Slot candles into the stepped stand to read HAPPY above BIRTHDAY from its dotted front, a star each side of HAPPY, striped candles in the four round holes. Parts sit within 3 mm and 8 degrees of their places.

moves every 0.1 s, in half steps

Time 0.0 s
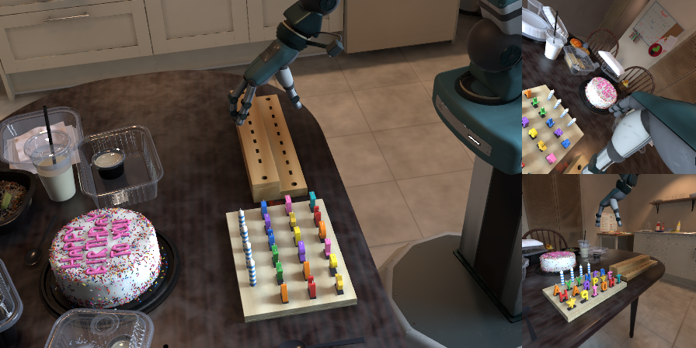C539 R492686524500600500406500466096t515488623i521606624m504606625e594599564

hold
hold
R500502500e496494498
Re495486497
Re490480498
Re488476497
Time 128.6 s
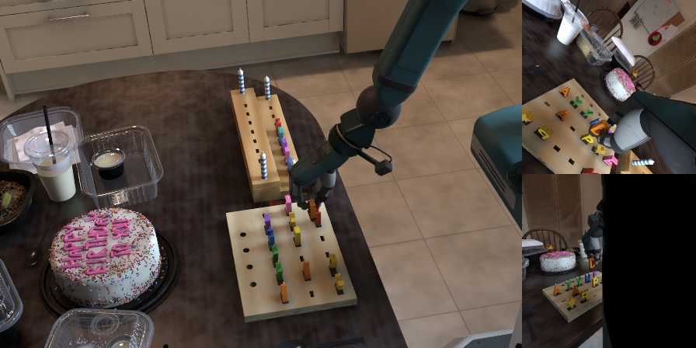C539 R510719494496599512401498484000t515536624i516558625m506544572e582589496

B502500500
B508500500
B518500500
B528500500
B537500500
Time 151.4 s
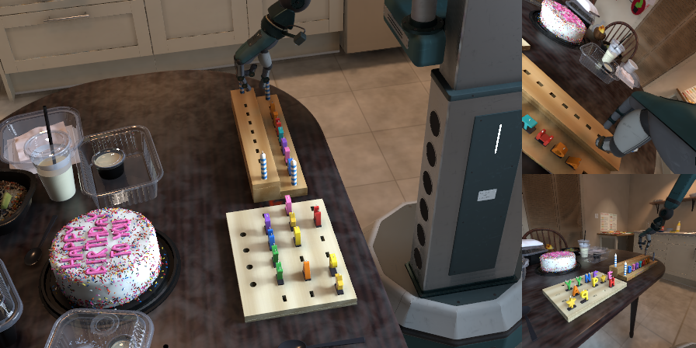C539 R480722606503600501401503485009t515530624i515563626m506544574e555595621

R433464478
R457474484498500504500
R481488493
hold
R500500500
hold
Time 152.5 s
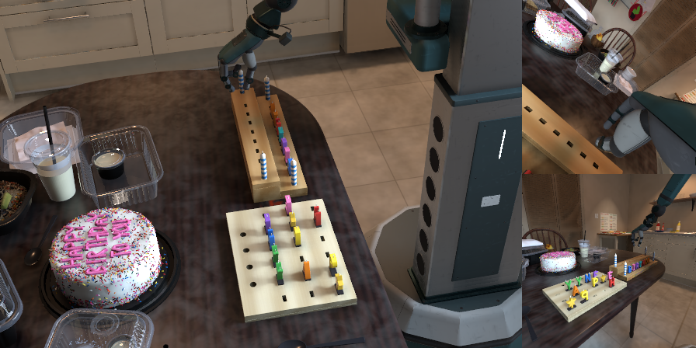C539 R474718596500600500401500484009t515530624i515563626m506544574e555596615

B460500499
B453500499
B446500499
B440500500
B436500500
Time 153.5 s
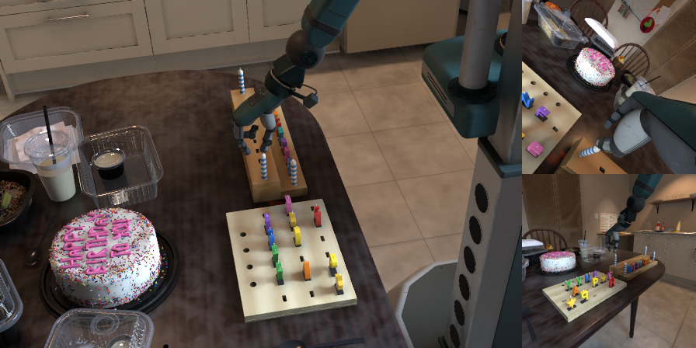C539 R484718533500600500401500485009t515530624i515563626m506544574e565596553

B427500499
B428500499
B431500499
B435500500
B440500500
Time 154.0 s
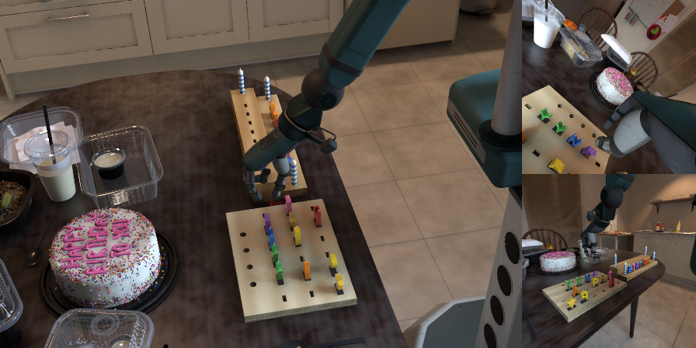C539 R490718498500600500401500485009t515530624i515563626m506544574e571596518

B445500500
B451500499
B458500499
B466500500
B474500500
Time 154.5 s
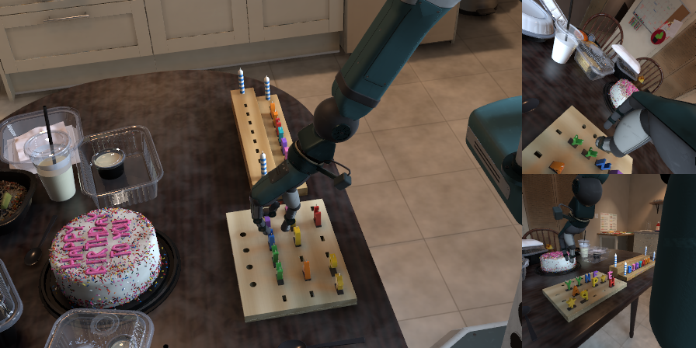C539 R494718476500600500401500485009t515530624i515563626m506544574e575596494

B482500500
B491500500
hold
hold
R502526501
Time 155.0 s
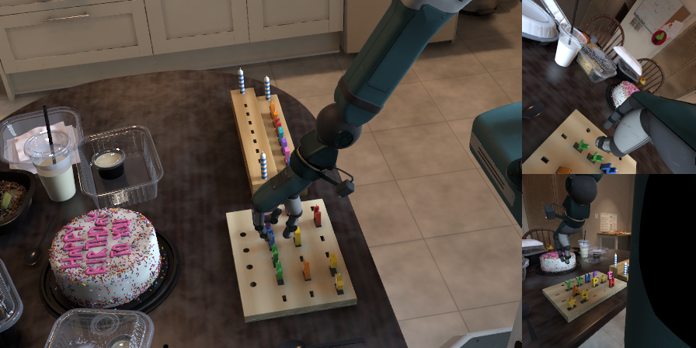C539 R494718473500600500401500485009t515530624i515563626m506544574e576596489

R501556498
R500586500
R500600500
R502592501502498501500
R502572501
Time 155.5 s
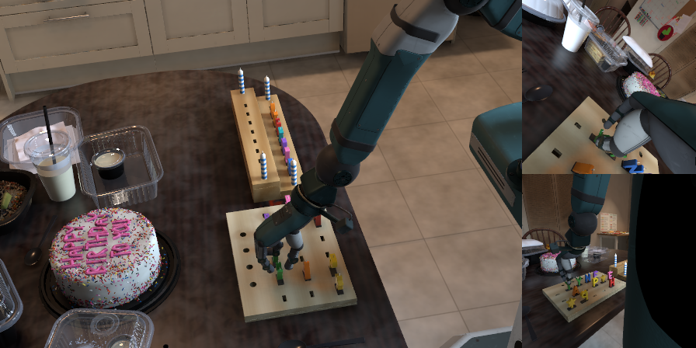C539 R494740473501600501401501484009t515530624i515563626m506544574e565609487

R502542501499500502500
R500518500
hold
R500500500
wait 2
R501500507502500501500
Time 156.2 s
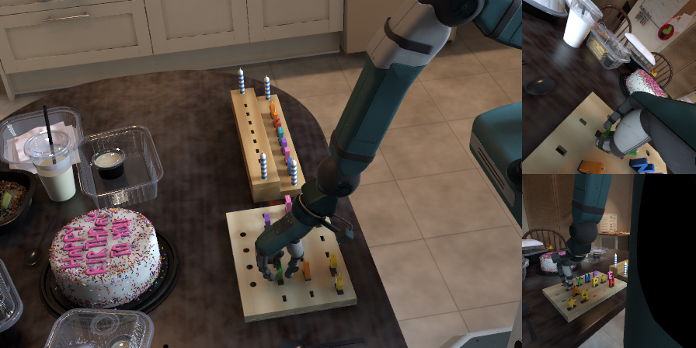C539 R494744473500600500401500485009t515530624i515563626m506544574e562613487

R501500512
hold
hold
hold
Rt500505500i500494500
R501500503
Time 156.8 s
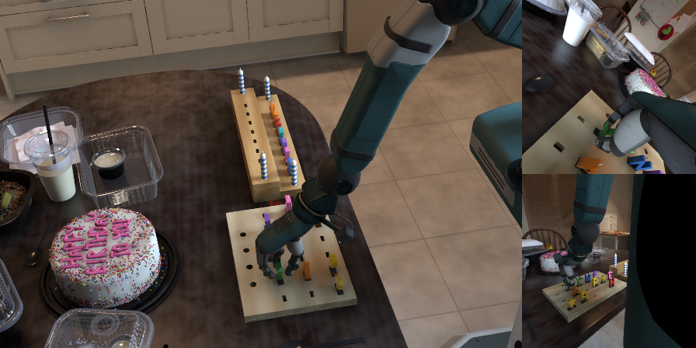C539 R494744474500600501401500485008t515531624i515563626m506544574e562613488

Ri501494500
R502498501t500504500i501494500
Rt500504500i501494500
Rt500501500i500497499
R500488500i500497498m500500499
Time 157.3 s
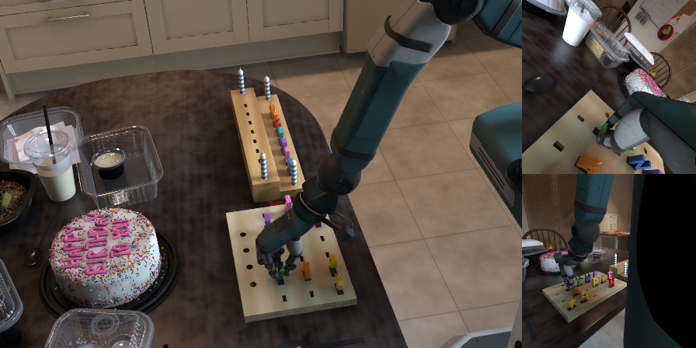C539 R494744475499600501401500485001t515535625i516557627m506544574e562613488

R500472500m500500498
R502450501
R504434500
R521426503501500498500
R539426505
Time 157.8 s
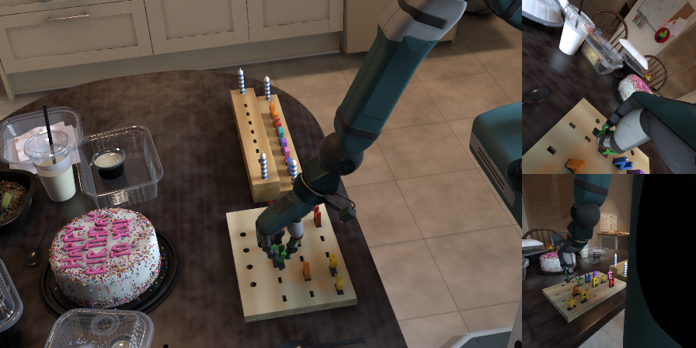C539 R496731475500600501401500484001t515534625i516556625m506544572e569603489

R565442508501500498500
R578458508502500496500
R574472508
R557480507
R531490504501500498500
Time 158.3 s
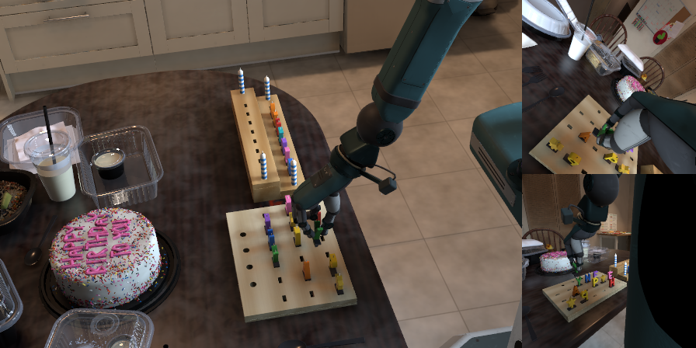C539 R513720477501600501401501484001t515534625i516556625m506544572e582590491

hold
hold
R500500500
hold
B503500500
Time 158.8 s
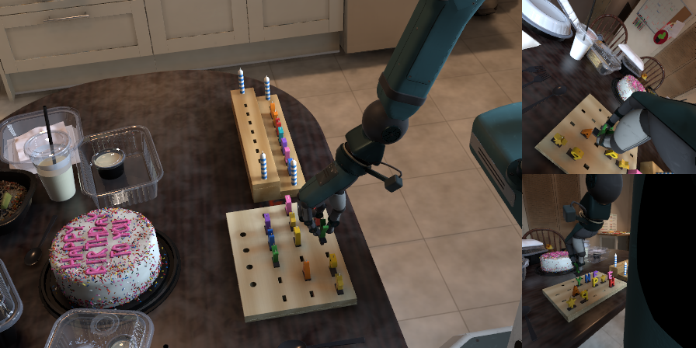C539 R514720477502600502401502484001t515534625i516556625m506544572e583589491

B510500500
B519500500
B527500500
B535500501
B542500501
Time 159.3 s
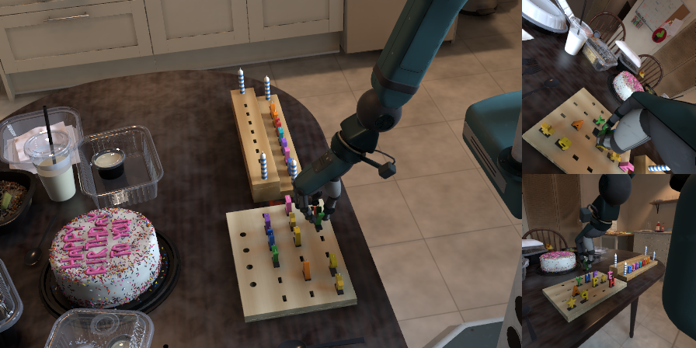C539 R513720488502600502401502484001t515534625i516556625m506544572e581589501

B549500501
B555500501
B560500501
B564500501
B568500501
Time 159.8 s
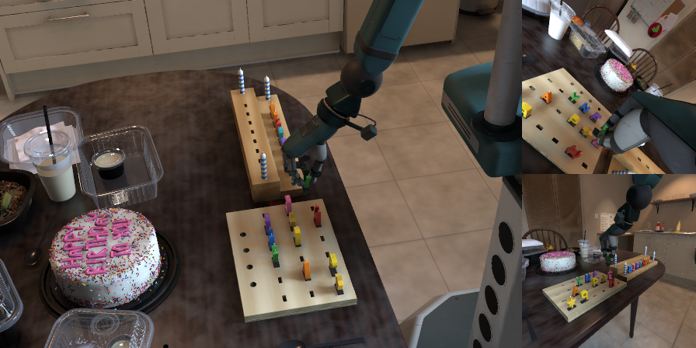C539 R508720512502600502401502484001t515534625i516556625m506544572e576589529

B572500501
B574500501
B575500501
B576500501
B575500501
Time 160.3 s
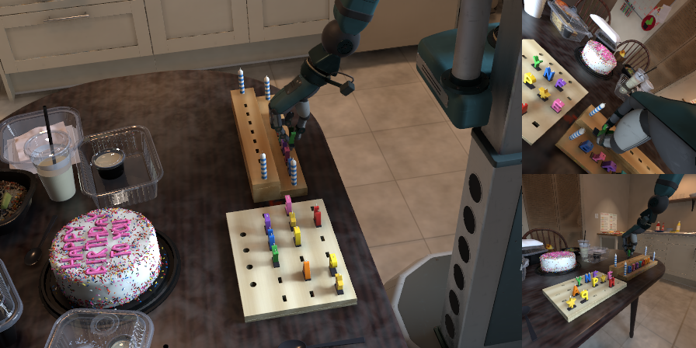C539 R502720553502600502401502483001t515534625i516556625m506544572e570589567

B574500501
B571500501
B568500501
B564500501
B559500501
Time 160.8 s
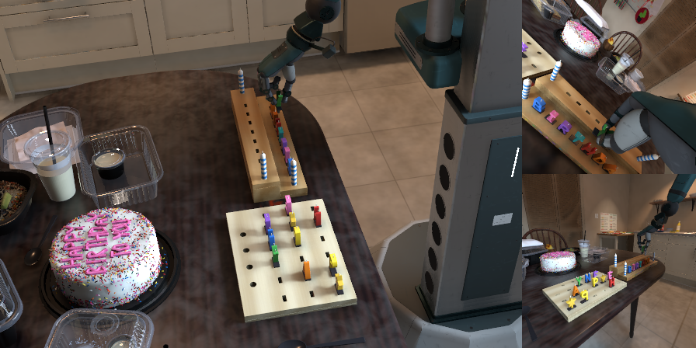C539 R496720585502600502401502483001t515534625i516556625m506544572e564589603

B553500501
B547500501
B541500501
B534500501
B526500500
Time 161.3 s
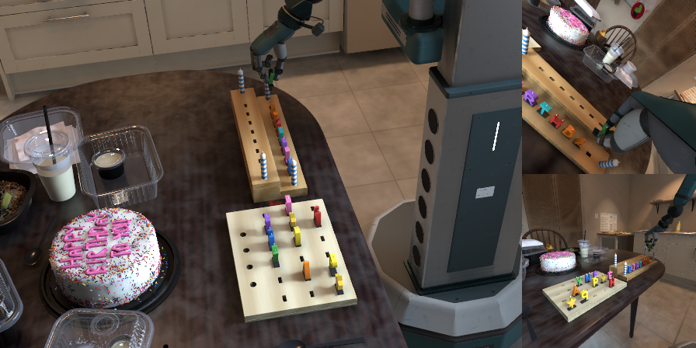C539 R492720611502600501402502483001t515534625i516556625m506544572e560589626

B517500500
B509500500
hold
hold
hold
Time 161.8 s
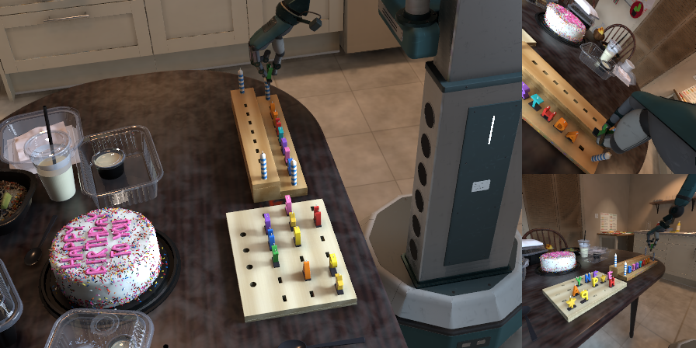C539 R491720616502600502402502483001t515534625i516556625m506544572e559589630

hold
R499514506501502494500
R497532512501502487500
R495552515502502486500
R493562514502502486500
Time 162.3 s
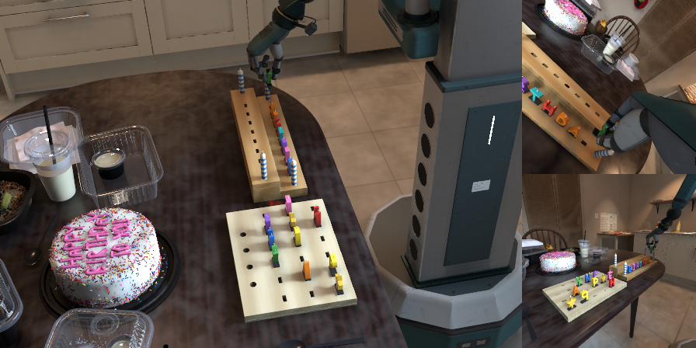C539 R491724617507600502402507484001t515534625i516556625m506544572e555593630

R498560510
R500546504
R502528501
R500512500
hold
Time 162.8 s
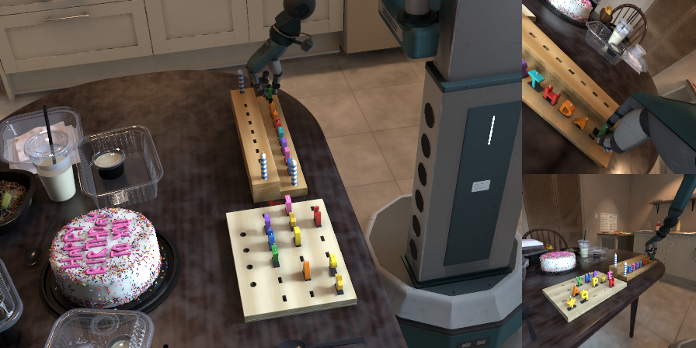C539 R490736619512599503402513485001t515534625i516556625m506544572e548600630

R500500500
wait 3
R500510500
R502522501
R502528501
R500526500
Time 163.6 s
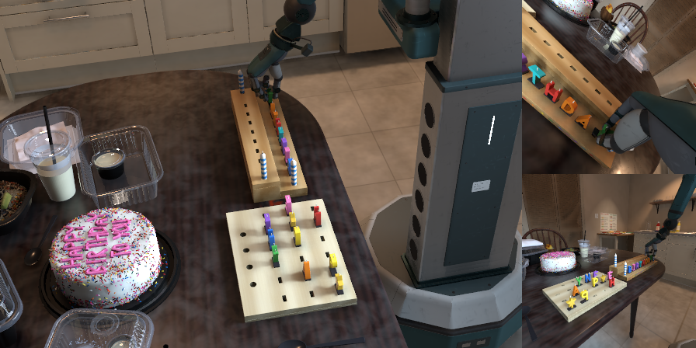C539 R490740619512599503402513485001t515534625i516556625m506544572e546603630

R500520500
R500514500
hold
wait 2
Ri500499500
Rt499500500i500499500
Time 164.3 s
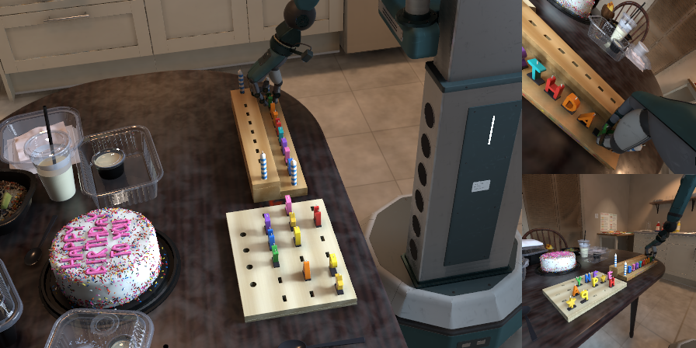C539 R490743619512599503402512485001t515533625i516556625m506544572e544605629

Rt500498500i500502500
Rt500495500i499504500
Rt500494500i499508500m500500501
Rt500497500
Rt500500499m500500502
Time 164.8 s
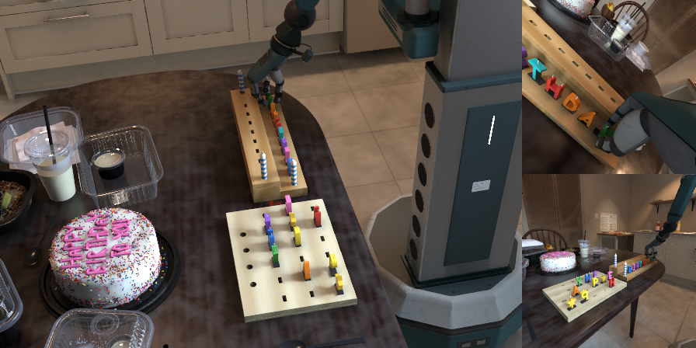C539 R491743619512599503402512485008t514528625i516559625m506544573e544605629

Ri499507501
R497486501t501501500i499507501
R499462502i499508501
R503434499499502502500i499508501
R511414494497502505500i500502500
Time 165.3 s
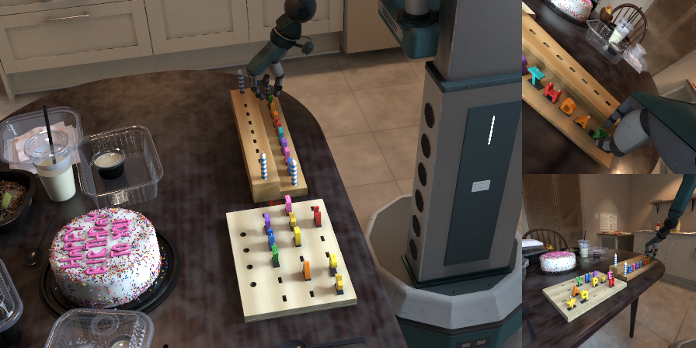C539 R490738619512599503402512485010t515529625i515565625m506544574e548600630

R519426491497500512500i500498500
R525458490496500518500
R520488490497500516500
hold
R502502496499500502500i500499500
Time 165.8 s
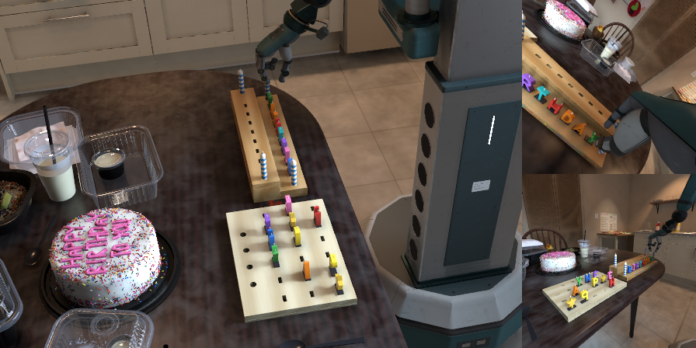C539 R495726617500600500401500485010t515529625i515565626m506544574e556592630

hold
hold
hold
hold
B496500500
B490500500
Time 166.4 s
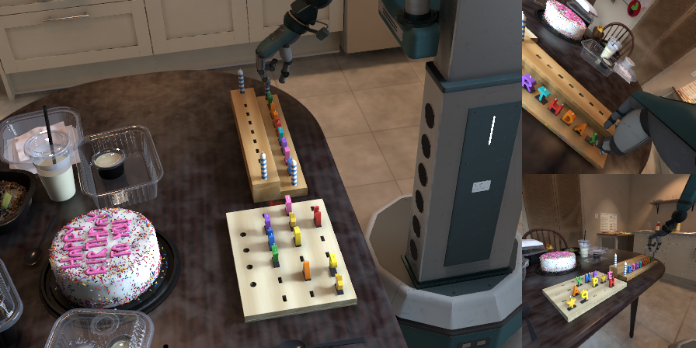C539 R495726616500600500401500485010t515529625i515564626m506544574e556592629

B482500500
B474500500
B466500500
B460500500
B454500500
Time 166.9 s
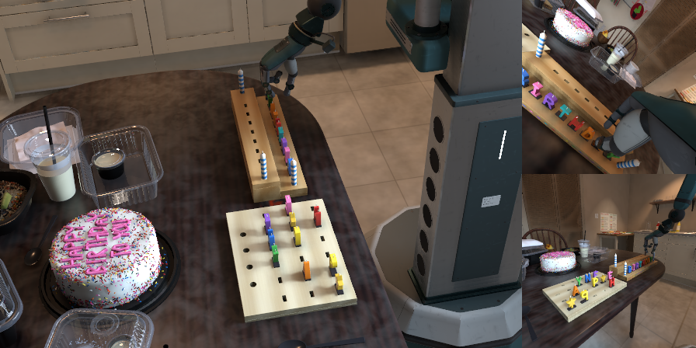C539 R498726600500600500401500485010t515529625i515564626m506544574e558592615

B448500500
B442500499
B437500499
B433500499
B429500500
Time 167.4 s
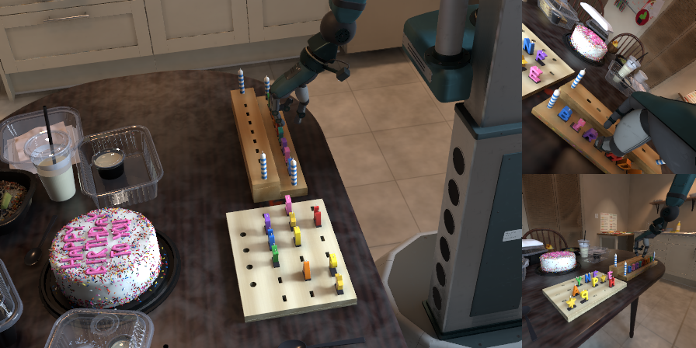C539 R503726569500600500401500485010t515529625i515564626m506544574e564592585

B427500500
B426500500
B425500499
B424500499
B425500500
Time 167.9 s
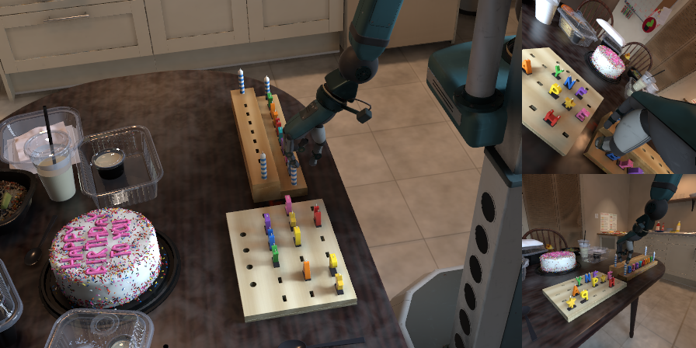C539 R510726530500600500401500485010t515529625i515564626m506544574e570592547

B427500500
B429500500
B433500499
B436500499
B441500500
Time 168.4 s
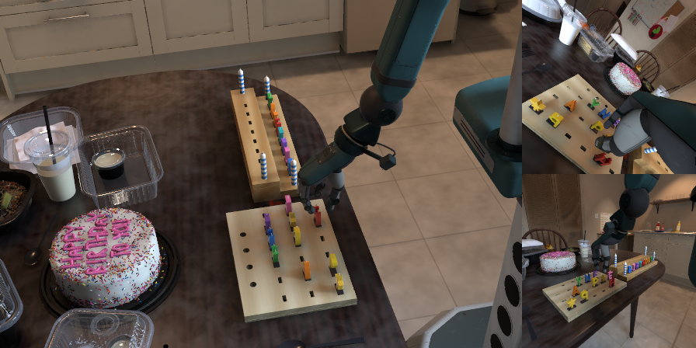C539 R515726499500600500401500485010t515529625i515564626m506544574e576592512

B446500500
B452500500
B458500499
B465500500
B472500500
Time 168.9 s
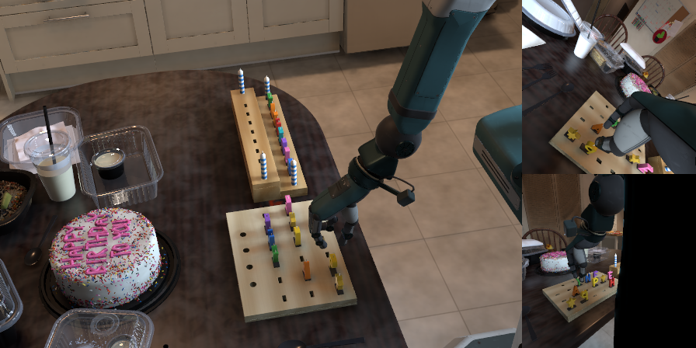C539 R519726474500600500401500485010t515529625i515564626m506544574e580592488

B480500500
B488500500
hold
hold
R500502500
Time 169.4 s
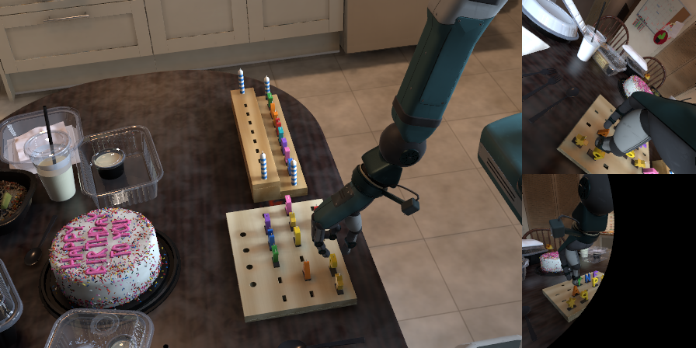C539 R520726470500600500401500486010t515529625i515564626m506544574e581592483

R504514491
R509530485498498499500
R509552485
R507566486
R504562491
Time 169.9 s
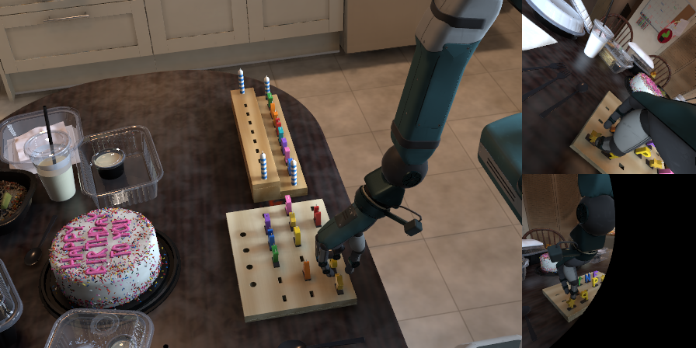C539 R522737466501600499401501484010t515529625i515564626m506544574e575599480

R502548496499500502500
R501528498
R500512500
R500502500
hold
hold
R500500500
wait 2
R501500498
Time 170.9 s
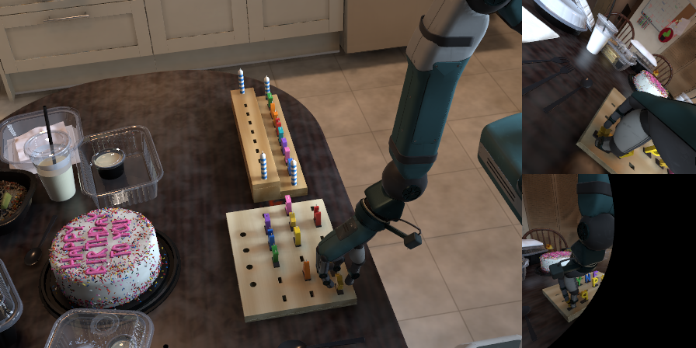C539 R522743466500600498401500484010t515529625i515564626m506544574e570605479

hold
hold
hold
R502500505t500506500i501494500
R503500508
R501500507t500506500i501494500
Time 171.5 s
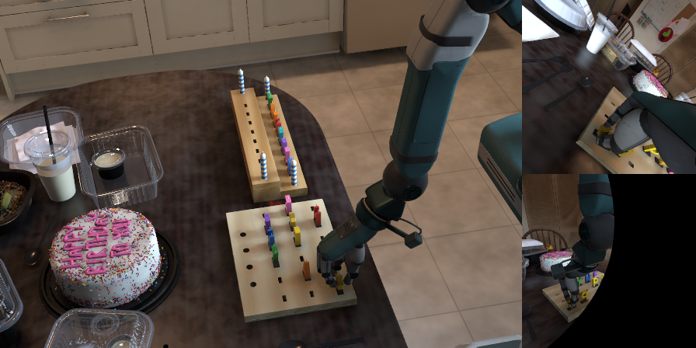C539 R522743467500600499401500485004t515533625i516560626m506544574e570605479

Rt500506500i501494500
Rt500506500i500494500
R500498500t500503499i500497499
R502484501m500499499
R502468501m500499498
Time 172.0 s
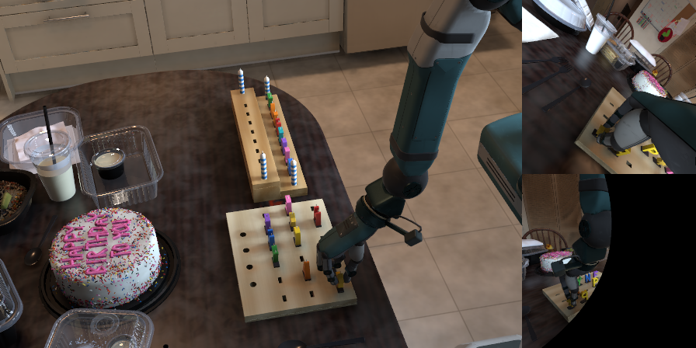C539 R522741467500600499401500485000t515536625i516558626m506544574e571604480

R500442500
R494424499
R474414494501500498500
R451418490
R429426487501500498500
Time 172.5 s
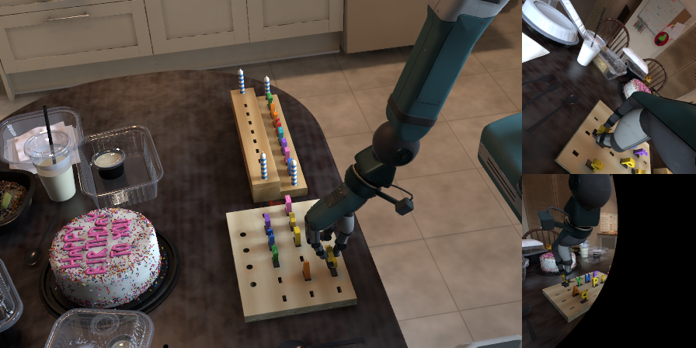C539 R517723466500600499401500485000t515536625i516558626m506543572e582591481

R420438487501500498500
R426450488501500498500
R443462491501500498500
R468478494
hold
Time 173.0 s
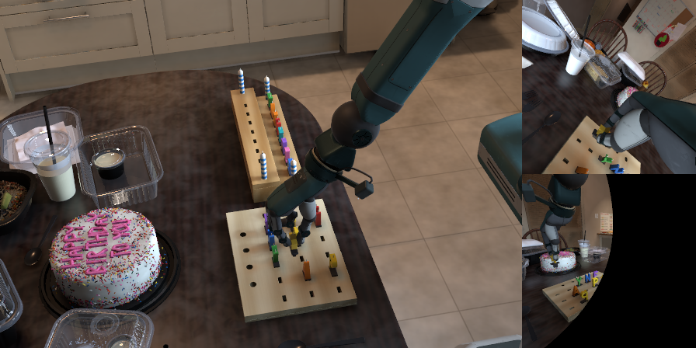C539 R501711463502600499401502484000t515536625i516558626m506543572e583590482

hold
hold
B502500500
B509500500
B519500500
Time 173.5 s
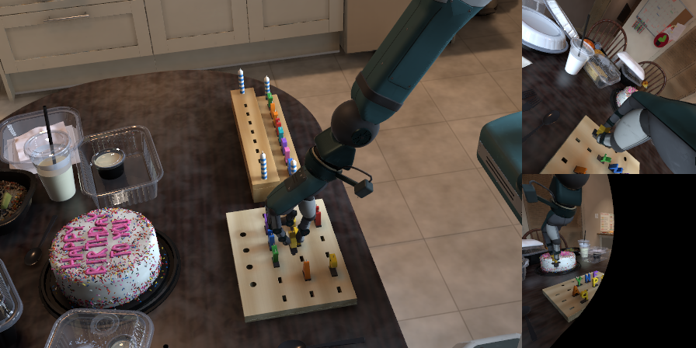C539 R501712465502600500401502484000t515536625i516558626m506543572e583591483

B531500500
R498500504 B541500499
B551500499
B558500500
B564500500
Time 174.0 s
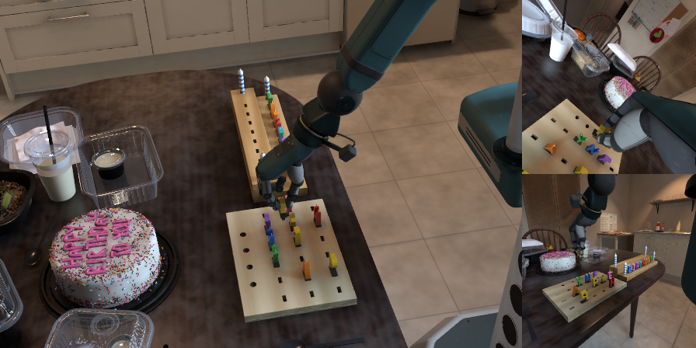C539 R496712490502600499401502484000t515536625i516558626m506543572e579591505

B567500500
B570500499
B571500499
B570500499
B566500500
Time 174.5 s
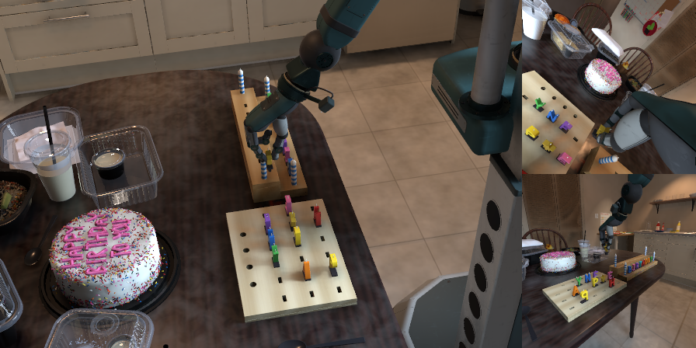C539 R490712526502600499401502485000t515536625i516558626m506543572e573591540

B562500500
B556500500
B548500499
B538500499
B528500500
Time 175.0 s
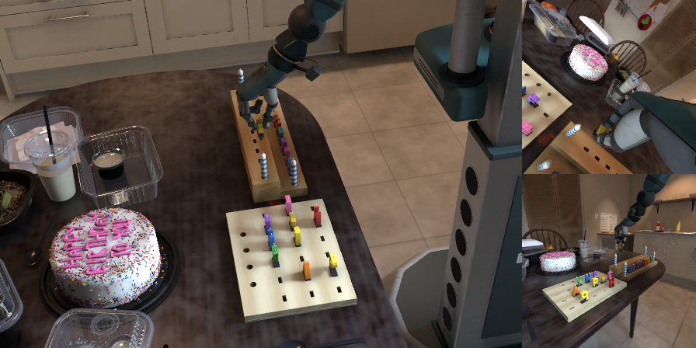C539 R486712551502600499401502485000t515536625i516558626m506543572e569591567

B517500500
B508500500
hold
hold
hold
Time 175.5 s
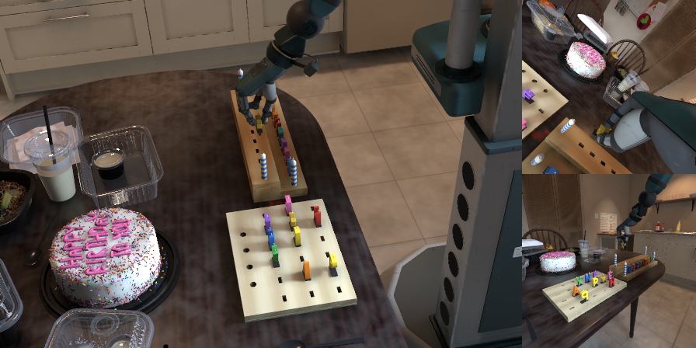C539 R486712554502600499401502485000t515536625i516558626m506543572e568591572

hold
hold
R500504500
R498528504501500503500
R497556507502498505500
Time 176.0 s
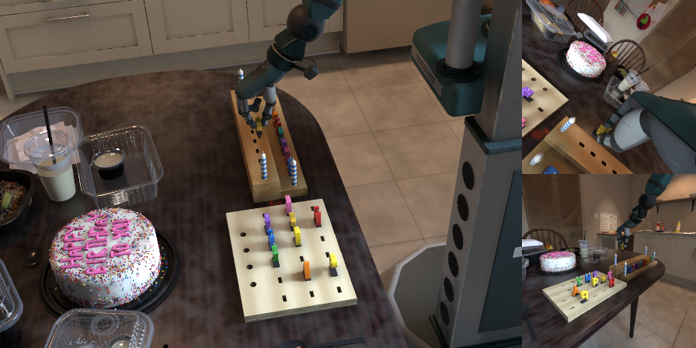C539 R485715555501600500401501485000t515536625i516558626m506543572e567592572

R497572507
R498570504
R499546502
R500520500
R500504500
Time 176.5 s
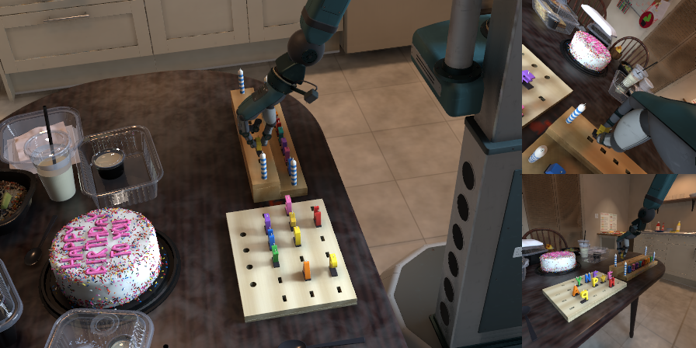C539 R485727555500600500401500484000t515536625i516558626m506543572e559600571

hold
hold
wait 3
R503506499
R503512499
R503514499
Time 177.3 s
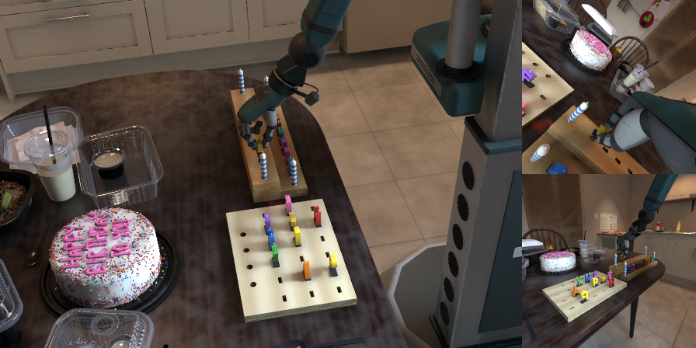C539 R485729555500600500401500484000t515536625i516558626m506543572e558601571

R500514500
R500518500
R502522501
R502518501
R500512500
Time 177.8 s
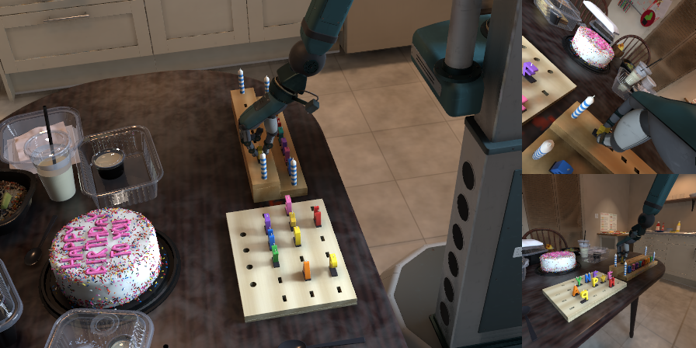C539 R485733555500600500401500484000t515536625i516558626m506543572e556604570

R500506500
hold
hold
hold
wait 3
Rt500501500i500499500
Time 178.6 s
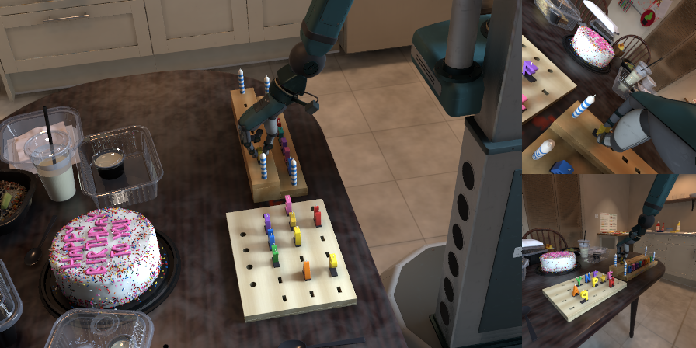C539 R485734555500600500401500484000t515536625i516558626m506543572e555604570

Rt500501500i500499500
Rt500498500i500502500
Rt500495500i500504500
Rt500493499i499507499m500500501
Rt500495500
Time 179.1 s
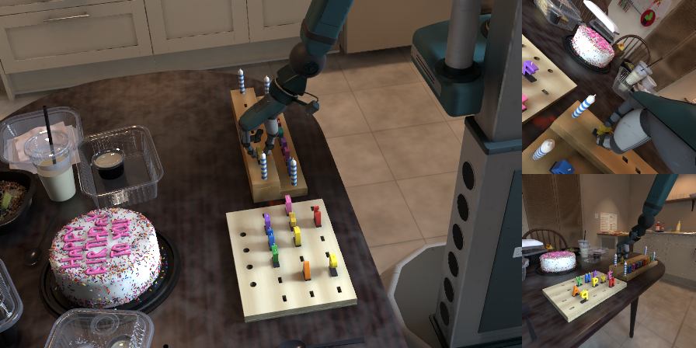C539 R485734555500600500401500484004t515533625i516560626m506543572e555604570

Ri499503500
Rm500500501
R502490501t500501500
R504470502t500501500
R518456504
